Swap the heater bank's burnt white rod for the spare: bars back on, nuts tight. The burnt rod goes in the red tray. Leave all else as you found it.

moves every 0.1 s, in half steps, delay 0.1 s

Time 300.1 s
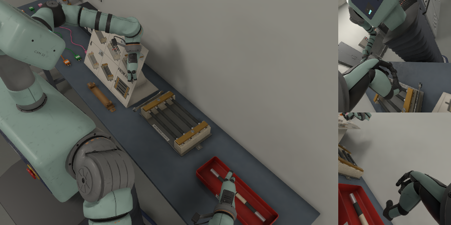C550 R548717353524574563527433569028t513511590i513567592m505536563e479685262 L465698460501600496492504600000t515468588i517458589m506462552e396638481

L522482477500488500500t499498502i499500502e511500498
Lt499497502
L500498500t500495500
L500498500t500499500
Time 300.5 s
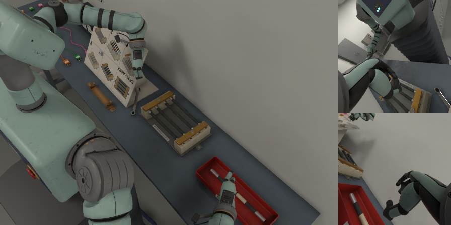C550 R547717353524574563527433569028t513511590i513567592m505536563e479685262 L469695457500600496486504599000t514468591i516457591m506463561e397638481

Lt501497498i501504498m500500499
Lt501498499i501503499m500500498
L492504494504488496500t500500499i500500499
L485514487509470492500t500507501i499491501m499500500
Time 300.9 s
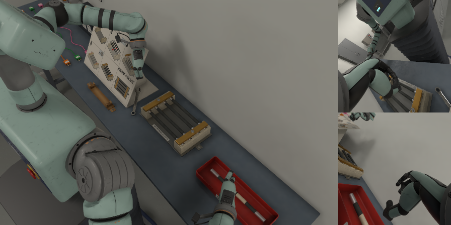C550 R548717353524574563527433569028t513511590i513567592m505536563e479685262 L469695457501600496486504599000t515466591i516457591m506463561e398638481

L479522484512456489500t499514500i498484500m499500502
L477526481515450486500t499515501i498484500
L475530479516446485500
L477530478516446485500t500505500
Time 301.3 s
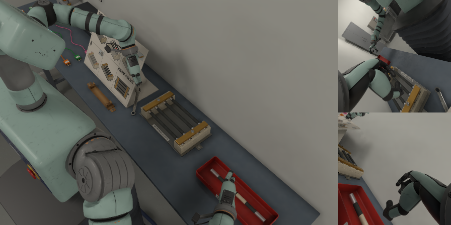C550 R547717353524574563527433569028t513511590i513567592m505536563e479685262 L465701454509599509452496588014t514479591i515442592m505463562e382637482

L478530476516446485500
L478530474516446485500t500500499
L480528472516448485500
L480530475518448484500
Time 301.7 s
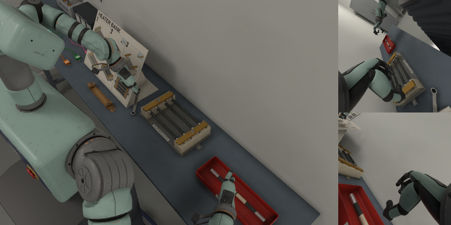C550 R547717353524574563527433569028t513511590i513567592m505536563e479685262 L461707450512597523424494564018t514482591i514440591m505463562e377636482

L482538481518446484500
L483546488518446484500
L487556495515456486500
L491562502510470490500
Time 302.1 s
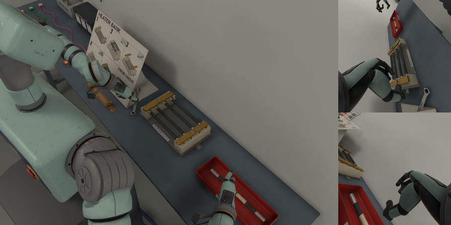C550 R547717353524574563527433569028t513511590i513567592m505536563e479685262 L457718445509591540403499525018t514482590i514440591m505463562e374662477

L494568511506484495500
L498570518504494499500
L499568520
L498566521
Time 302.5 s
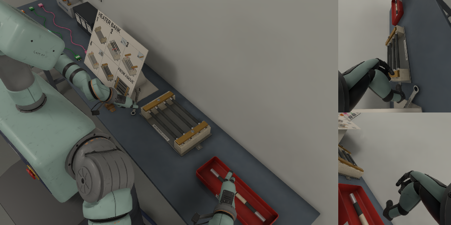C550 R547717353524574563527433569028t513511590i513567592m505536563e479685262 L457733448508589544401502514018t514482590i514440591m505463562e372673473

L498560518e502518490
L498550515
L500530511
L500510503
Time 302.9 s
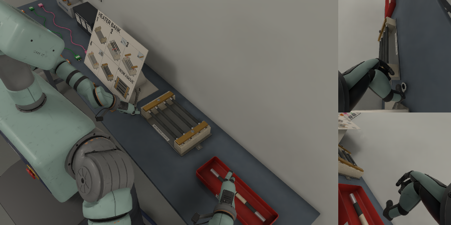C550 R547717353524574563527433569028t513511590i513567592m505536563e479685262 L457746452508589545401501514018t514482590i514440591m505463562e372676471

hold
hold
hold
L499498501
L500502506
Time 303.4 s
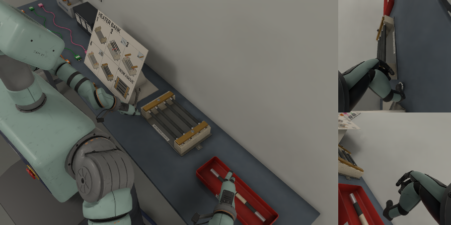C550 R547717353524574563527433569028t513511590i513567592m505536563e479685262 L457746452508589545401501514018t514482590i514440591m505463562e372676471

L500504508
L500504508
L500506508
L500506508
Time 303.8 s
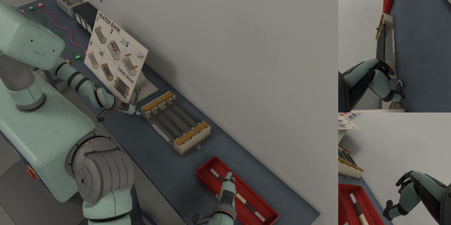C550 R547717353524574563527433569028t513511590i513567592m505536563e479685262 L457748454508589545401501514018t514482590i514440591m505463562e373676471

L498506507
L498504507
L500504508
L500506508
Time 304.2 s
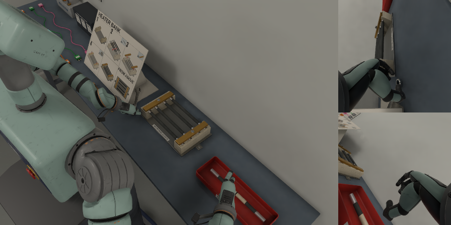C550 R547717353524574563527433569028t513511590i513567592m505536563e479685262 L457750456508589545401501514018t514482590i514440591m505463562e373677471

L500506508
L500504508
L501504507
L500506506
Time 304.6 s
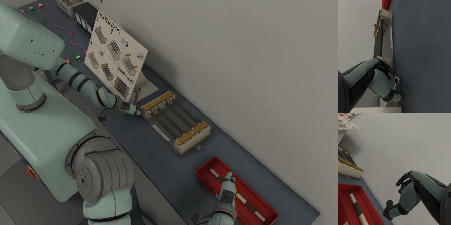C550 R547717353524574563527433569028t513511590i513567592m505536563e479685262 L457751457508589545401501514018t514482590i514440591m505463562e373677471

L498506507
L500506506
L500506506
hold
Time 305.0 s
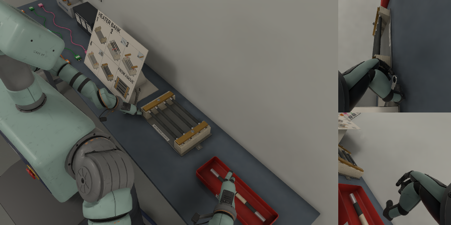C550 R547717353524574563527433569028t513511590i513567592m505536563e479685262 L458753458508589545401502515018t514482590i514440591m505463562e373677470

L498502504
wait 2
Lt501496501i500504501
hold
Lt501496500
